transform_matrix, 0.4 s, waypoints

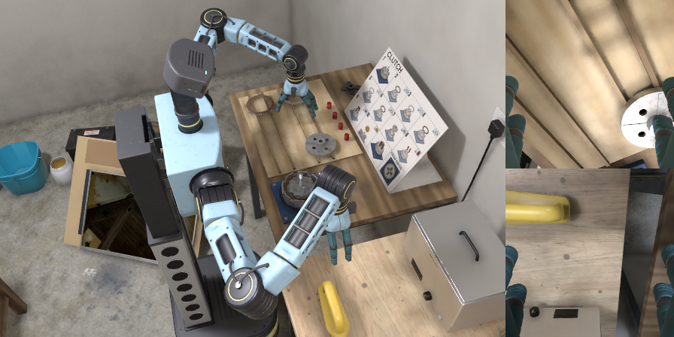R 340 -360 252, 0 0 -100, 0 100 0, 112, tips 19 -66 131, 19 66 131, -19 66 131, -19 -66 131. L 434 274 112, 0 -1 -100, 87 -50 1, 112, tips 19 66 131, 19 -66 131, -19 -66 131, -19 66 132. Base. Camera 70 -996 1335, 9 64 -76, 97 -23 -8
right matrix: -1.000 0.002 0.000 0.340 0.002 1.000 0.004 -0.360 0.000 0.004 -1.000 0.252; gripper: 0.112; thumb: 0.019 -0.066 0.131; index: 0.019 0.066 0.131; middle: -0.019 0.066 0.131; ring: -0.019 -0.066 0.131
left matrix: 0.500 0.866 0.001 0.434 0.866 -0.500 -0.011 0.274 -0.009 0.006 -1.000 0.112; gripper: 0.112; thumb: 0.019 0.066 0.131; index: 0.019 -0.066 0.131; middle: -0.019 -0.066 0.131; ring: -0.019 0.066 0.132
base: 0.000 0.000 0.000

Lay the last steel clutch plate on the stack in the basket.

right matrix: -1.000 0.001 0.001 0.340 0.001 1.000 0.002 -0.359 -0.001 0.002 -1.000 0.252
left matrix: 0.390 0.921 0.008 0.477 0.921 -0.390 0.000 0.446 0.003 0.008 -1.000 0.069; middle: -0.019 -0.065 0.131
